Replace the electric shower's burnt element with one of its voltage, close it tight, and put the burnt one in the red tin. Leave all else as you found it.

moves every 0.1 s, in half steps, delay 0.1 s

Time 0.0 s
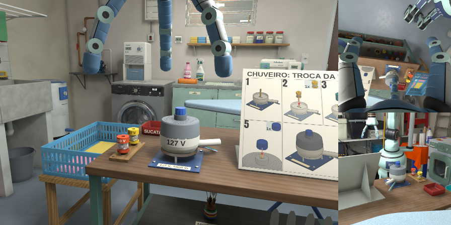C513 R498501329500600500417500556142t500418647i571541647m429541647e418415303

hold
B504498500
B515493500
B529486500
B541480500
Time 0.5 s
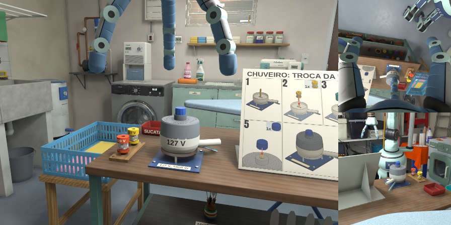C513 R503501331500600500417500556142t500418647i571541647m429541647e424415306

B548476500
B548476500
B543479499
B532484499
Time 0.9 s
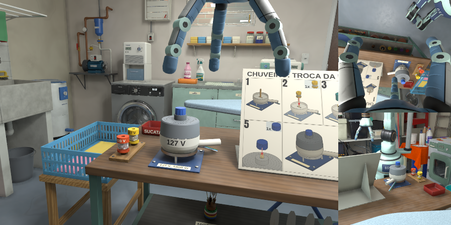C513 R524502343499600500417499556142t500418647i571541647m429541647e444415317

B519491500
hold
hold
B499500500
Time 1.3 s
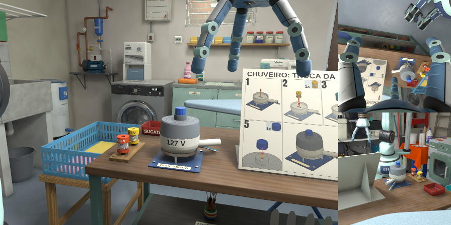C513 R528501346500600500417500556142t500418647i571541647m429541647e449415320

B502499500
B504498500
B505498500
B505497500
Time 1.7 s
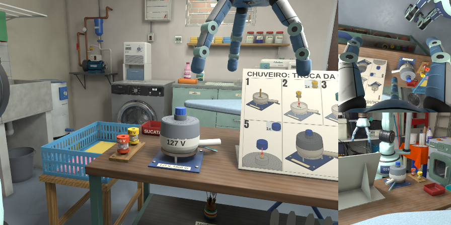C513 R530501346500600500417500556142t500418647i571541647m429541647e450415321

B505497500
B506497500
B507497500
B508496500
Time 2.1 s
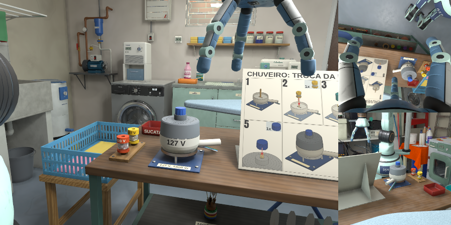C513 R532501348500600500417500556142t500418647i571541647m429541647e452415322

B508496500
B508496500
B508496500
B509496500
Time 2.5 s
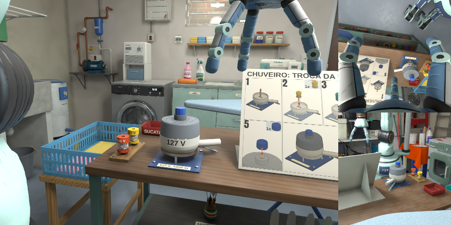C513 R536501350500600500417500556142t500418647i571541647m429541647e456415324

B510496500
B510495500
B509495500
B509495500
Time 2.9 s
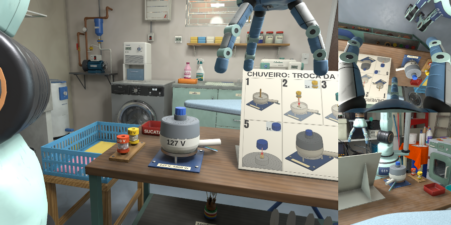C513 R540501352500600500417500556142t500418647i571541647m429541647e460415326

B509495500
B510496500
B509496500
B509496500
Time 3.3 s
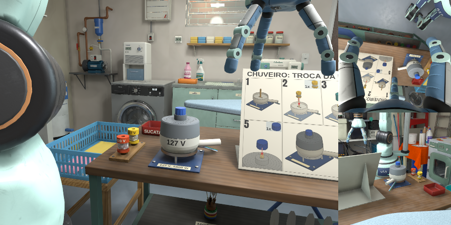C513 R544501355500600500417500556142t500418647i571541647m429541647e464415329

B509495500
B508496500
B508496500
B507496500
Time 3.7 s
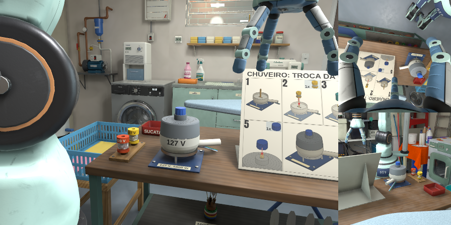C513 R547501356500600500417500556142t500418647i571541647m429541647e467415331

B507497500
B506497500
B505497500
B505498500
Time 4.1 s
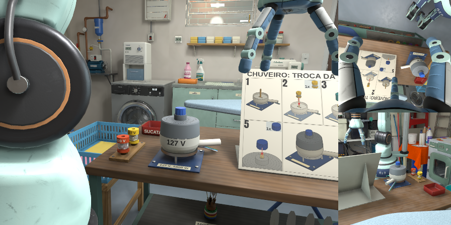C513 R550501358500600500417500556142t500418647i571541647m429541647e470415332

B504498500
B503498500
B502499500
hold
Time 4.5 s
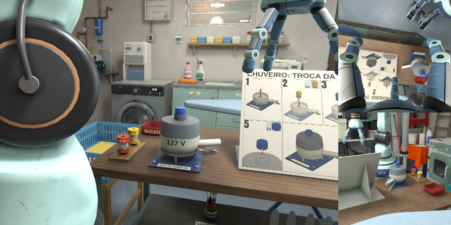C513 R552501359500600500417500556142t500418647i571541647m429541647e472415333

B501500500
hold
hold
hold
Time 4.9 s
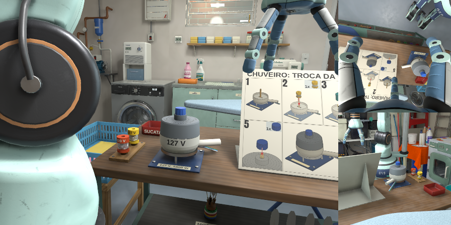C513 R552501359500600500417500556142t500418647i571541647m429541647e472415333

hold
hold
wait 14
R492502510500520500500t500508500i493496500m507496500
R483504523500544500500t500512500i490494500m510494500
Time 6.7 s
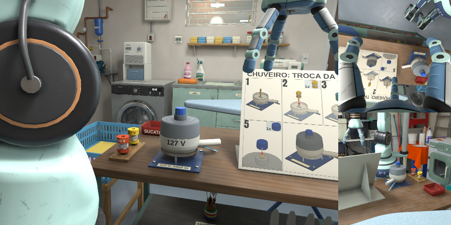C513 R551502360500600500421500561142t500420647i569540647m431540647e471415333

R473508537500570500500t500511500i490494500m510494500
R464512549500594500500t500509499i491495499m509495499
R460512556500608500500t500506500i491495500m509495500
R460512556501610498500t500505500i490495500m510495500
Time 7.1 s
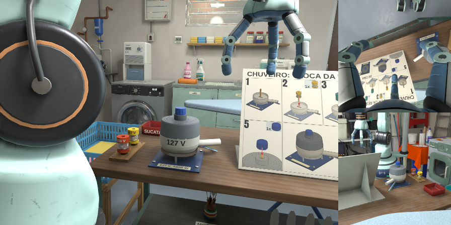C513 R544504370500600499475501597115t500433647i556533647m444532647e470415331

R461514554503610499500t500505500i490494500m510494500
R461514554502608501500t500507500i490494500m510494500
R460514556502610501500t500508500i490494500m510494500
R460514556502612501500t500508500i490494500m510494500
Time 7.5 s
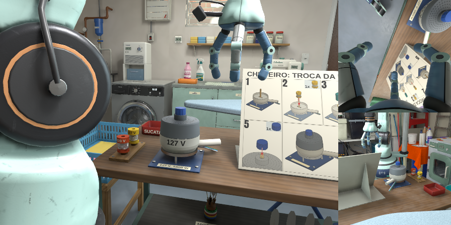C513 R535507382500600499554500584093t500441647i545526647m455526647e471414331

R460516556502612501500t500508500i490494500m510494500
R460516556503612499500t500508500i490494500m510494500
R461518554503610499500t500509500i496497500m505498500
R459518555502612501500t500511500i496498500m504498500
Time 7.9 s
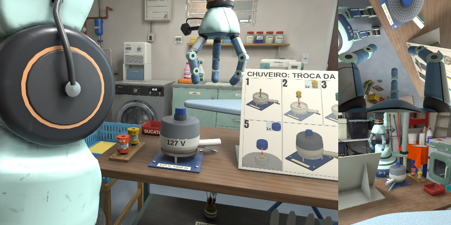C513 R526510394501600499599500516070t500451647i534520647m466520647e473415332

R460520556502612501500t500512500
R460522556502612501500t500504499i492496498m507496498
R461522554503612499500t500515496i477487492m523487492
R462526552503612499500t500506499i494496498m506496498
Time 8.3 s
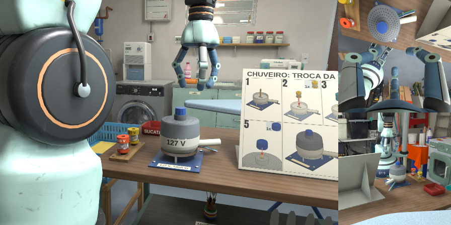C513 R517515406500600499577499436051t500462646i527515645m473516645e477416338

R465530547502608501500t500501501i506503502m495503502
R470532543502600501500i513507504
R479530530503578499500
R487526516502556501500t500499500
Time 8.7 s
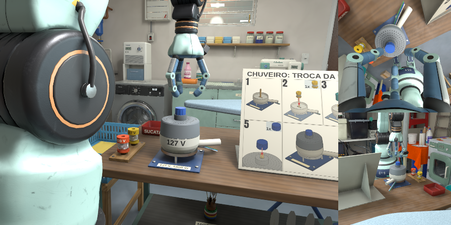C513 R510522415500600500515499401056t500463647i531518646m469518647e480418345

R494514506502528501500
R499504502500510500500
hold
hold
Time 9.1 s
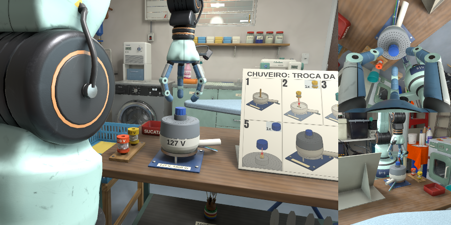C513 R510524416500600500502500400057t500463646i532518647m469518647e480419346

R501514503t500504500i496498500m505497500
R502528505
R500534504t500504500i496498500
R499534502t500504500i496498500m505497499
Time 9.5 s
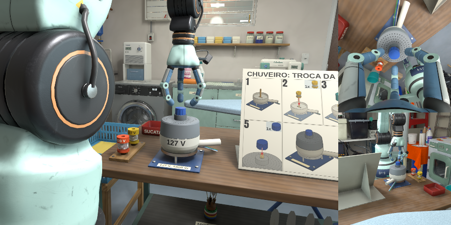C513 R510529417500600500502500400049t500467646i529516647m473516647e481420349

R500526500t500504500i496498500m505497500
R500516500t500504500i496498500m505497500
R500508500t500504500i496498500m504497500
Rt500504500i496498500m505497500
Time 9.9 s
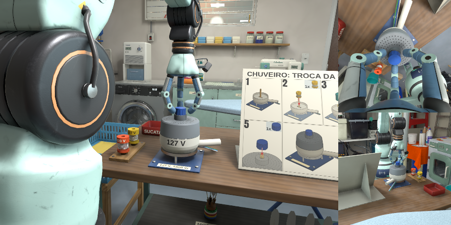C513 R510533417500600499502500400039t500472646i524514647m478513647e482420351

Rt500504500i496498500m505497500
Rt500504500i496497500m505497500
Rt500504500i496497500m501500499
R500500500500496500500t500504500i496497500m500500499
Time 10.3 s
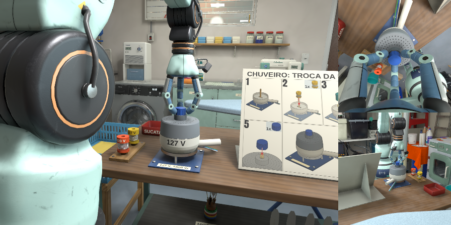C513 R510533417500600500502500400030t500476646i520511647m481511647e482420351

R502500501500476500500t500504500i496498500
R502500501500454500500t500504500i495498500
R500500500500428500500t500504500i500500499
R500500500500404500500t500504498i494495497m508497497
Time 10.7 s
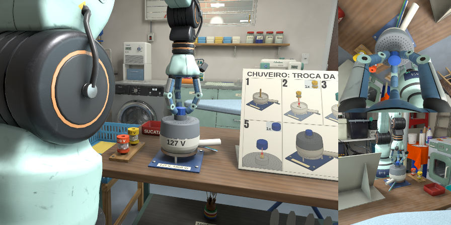C513 R510533417500600500535500406027t500480647i517511647m479511647e482420351

R500500500500392500500t500514493i483488489m520490490
R500500500500392500500t500522487i472482481m530484481
R500498500500394500500t500524486i471482479m531483479
R500498500500392500500
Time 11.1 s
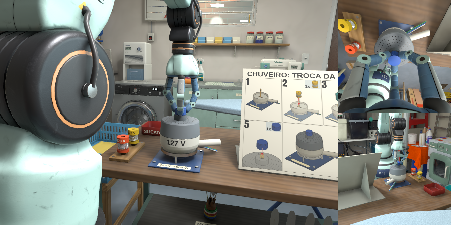C513 R510533417500600500592500460023t500481646i515509646m481510646e482420351

R500498500500390500500m530484480
R501498498500390500500
R503498499500392500500
R503498499500392500500
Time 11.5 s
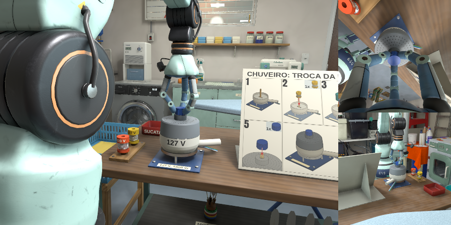C513 R509533417500600500591500541022t500481646i516508646m482509646e482420350

R503498499500394500500
R503498499498392499500
R504498500498390499500
R504498500500394500500
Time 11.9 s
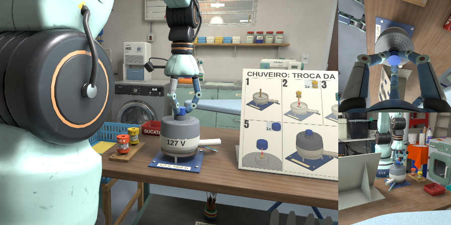C513 R509533417500600500533500594022t500480646i516508646m483510646e482420351

R504498502500394500500
R504498502500392500500t500524486i470485479m527483481
R504498502500394500500
R504498502501394498500
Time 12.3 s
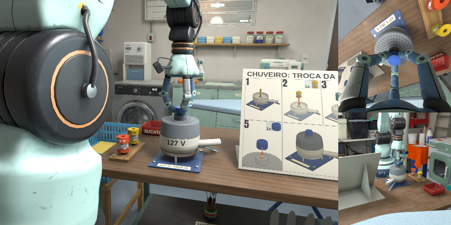C513 R509533416499600500455500589022t500481646i517508646m483510646e482420351

R504496502501392498500
R503496504500392500500
R504498505500392500500
R503498504501394498500
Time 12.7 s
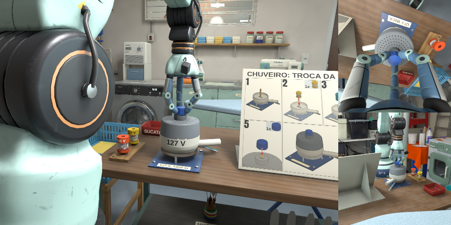C513 R510533416499600500404499527022t500481645i517508646m483510646e482420351

R503496504501394498500
R503496504500394500500
R503498504500392500500
R503498504501398498500
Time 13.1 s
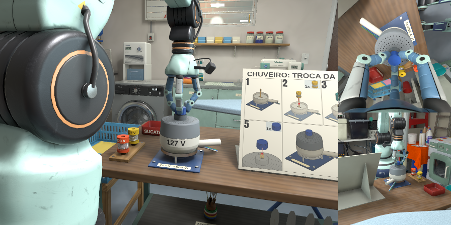C513 R510533416500600499414499449022t500481645i516509646m483510646e482420351

R500496504503440499500t500523487i470485479m527482480
R500498504502478501500
hold
R501496503501500498500
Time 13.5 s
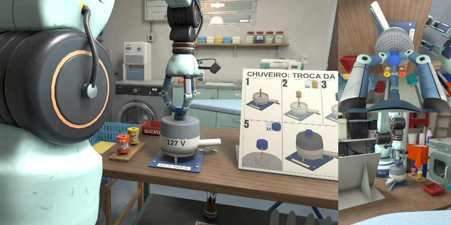C513 R510533416499600500431499427022t500481645i516509646m482510646e482420351

hold
hold
R500500500500500500500
hold
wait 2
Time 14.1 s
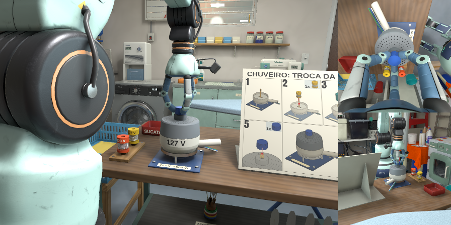C513 R510533416500600499432500427022t500481645i516509646m482510646e482420350

R501498503500504500500t500520489i475486483m524484484
R500498504502510501500t500509497i489494495m511493495
R500498504503518499500t500499500i500501500m499500500
R501498503501532498500t500497500i501502500m497501500
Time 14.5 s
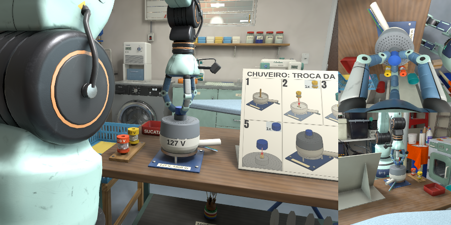C513 R510533416500600500427500432024t500481646i518509646m482511646e482420350

R501498503500562500500t500495500i503502500m496501500
R499500502500594500500m496501500
R500500500500606500500i501501499
R500500500500608500500i500501499m499500500
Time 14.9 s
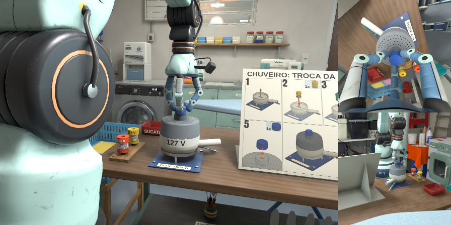C513 R510533417500600500401500487033t500476646i521511646m478513646e482420350

R500500500500610500500
R500500500500606500500
R500500500502608501500
R500500500502610501500
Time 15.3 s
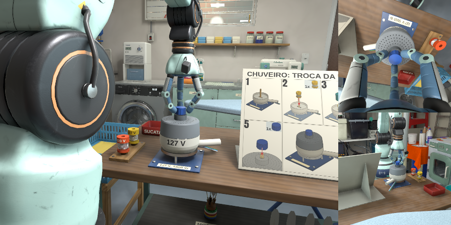C513 R510533417500600500423500564034t500476646i521512646m477512646e482420350

R500500500500610500500i499500500
R500500500500608500500i501501500
R500500500500610500500t500499500m500501500
R498500499500606500500t500498500i502501500m499501500
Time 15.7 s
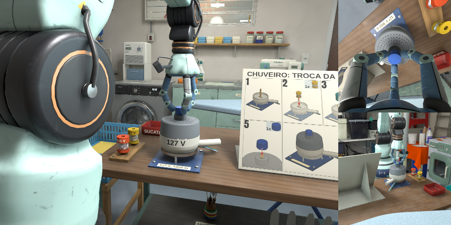C513 R510533417500600500496500600034t500476646i521512646m477512646e482420350

R500500500500608500500i502501500
R500500500502608501500t500498501i502501501
R500500500502610501500
R500500500500610500500
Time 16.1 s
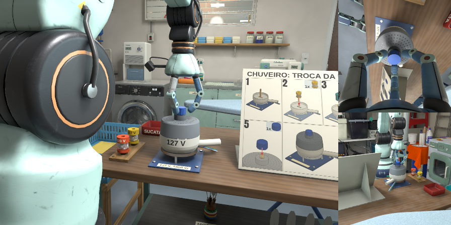C513 R510533417500600500571500571038t500473647i524514646m476513646e482420350

R500500500500606500500
R500500500500610500500
R500500500502610501500
R500500500502606501500
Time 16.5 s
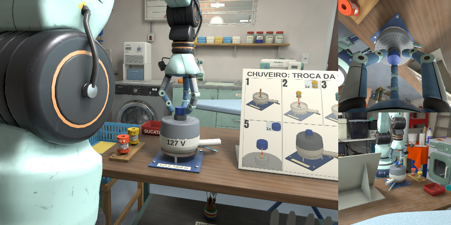C513 R510533417500600500600500497039t500473647i524514647m476513646e482420350

R500500500500610500500
R500500500500608500500
R500500500500610500500
R498500499500610500500
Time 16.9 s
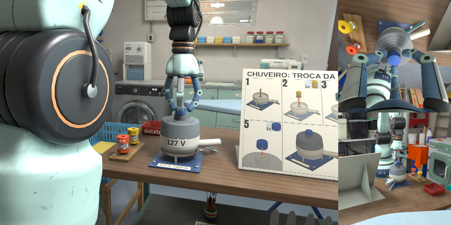C513 R510533417500600500566500425039t500473647i524514647m476513646e482420350

R498500499500610500500
R500500500500602500500
R500500500500564500500
R500500500500522500500
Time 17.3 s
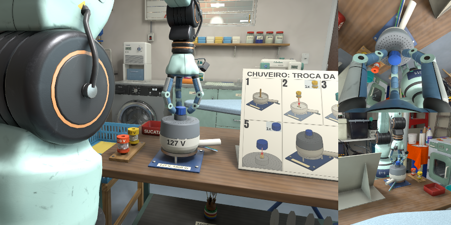C513 R510533417500600500504500400039t500473647i524514647m476513646e482420350

hold
hold
R500500500500496500500t500506500i495497500m504498500
R500500500500492500500
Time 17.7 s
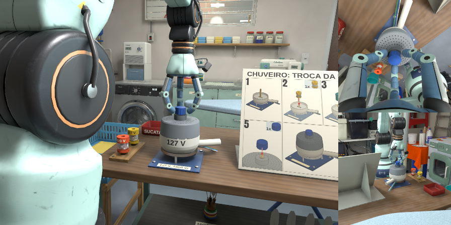C513 R510533417500600500503500400037t500474647i523513647m477513646e482420350

R500500500500486500500t500506500
R500500500500476500500t500506500i495497500m504498500
R500500500500442500500t500506500i495497500m504498500
R500500500500408500500t500501499i495497500m504498500
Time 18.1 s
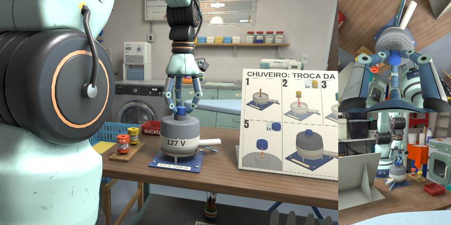C513 R510533417500600500527500404026t500480648i518511647m480511647e482420350

R500500500500394500500t500505497i495496497m505497497
R500500500500392500500t500513494i486491492m515492493
R500500500500390500500t500520490i478487485m523488486
R500498500500392500500t500521489i477486485m524488485
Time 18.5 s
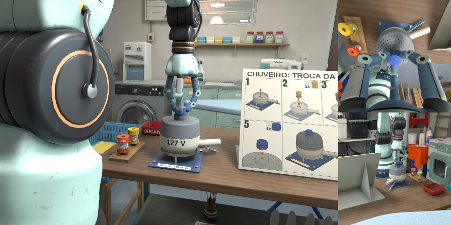C513 R510533417500600500589500454023t500481647i516510646m481510646e482420350

R501498498500390500500
R501498498500390500500t500520490i478486486m524488486
R503498499500390500500
R502498501500390500500
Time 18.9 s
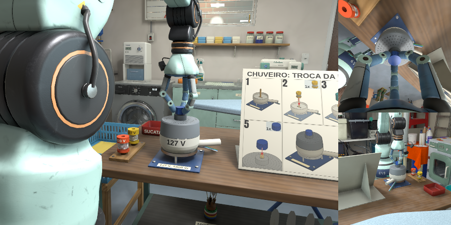C513 R509533417500600500594500535023t500481646i516510646m482510646e482420350

R502498501500392500500
R502498501501392498500
R502498501501390498500
R504498502498392499500
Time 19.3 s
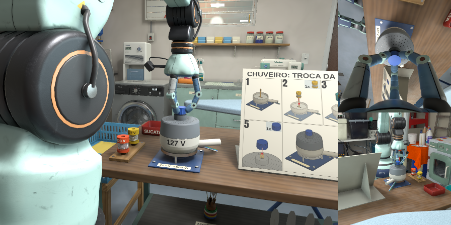C513 R509533416500600500539500592023t500481646i516510646m482510646e482420350

R504498502498390499500
R504498502500390500500
R504498502500390500500
R501498503501392498500
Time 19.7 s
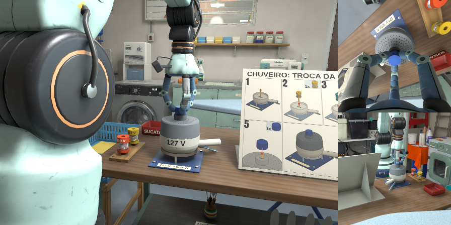C513 R509533416500600500458500591023t500481646i517509646m483510646e482420350

R501498503501390498500
R501498503500390500500
R501498503500390500500
R501498503500392500500
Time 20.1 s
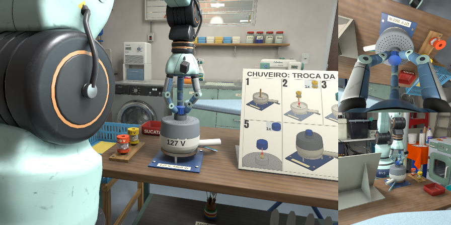C513 R510532416500600500405500530023t500481646i517509646m482510646e482420350

R501498503500392500500
R501498503500392500500
R499498502500392500500
R499498502500396500500
